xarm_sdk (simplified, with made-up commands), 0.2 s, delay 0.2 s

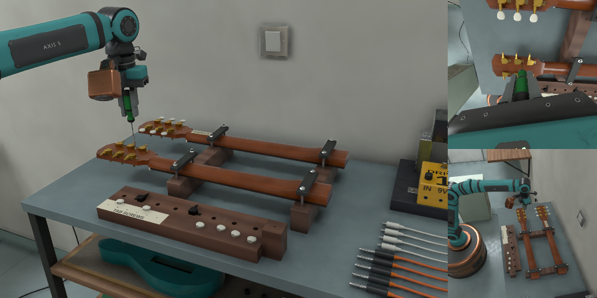R 772 -196 195, 0 0 -100, 24 -97 0, 20. Base. Camera -72 -845 555, 83 37 -42, 39 -92 -4
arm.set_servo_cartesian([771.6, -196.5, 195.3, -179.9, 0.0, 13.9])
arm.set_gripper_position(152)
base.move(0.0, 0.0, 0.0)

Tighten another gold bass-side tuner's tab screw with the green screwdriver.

arm.set_servo_cartesian([771.6, -196.5, 200.9, -179.7, 0.2, 23.6])
arm.set_gripper_position(3)
base.move(-0.2, 0.0, 0.0)
